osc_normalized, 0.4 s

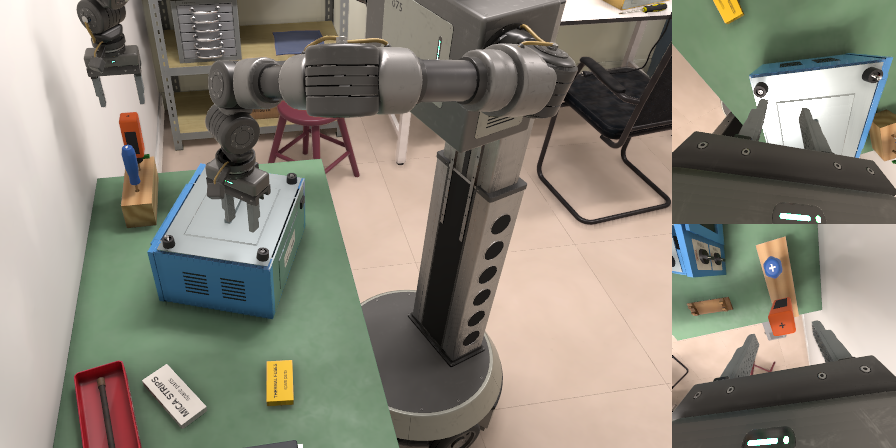R 618 -432 273, 0 0 -100, 94 -33 0, 75. L 530 42 237, 0 0 -100, 49 -87 0, 45. Base. Camera 838 907 1040, -38 -64 -67, -87 50 2

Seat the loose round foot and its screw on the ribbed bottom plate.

[0.000, 0.000, 0.000, 0.000, 0.000, 0.000, -0.37, -0.094, 0.148, -0.065, 0.001, 0.004, -0.386, 0.18, 0.000, 0.000, 0.000]
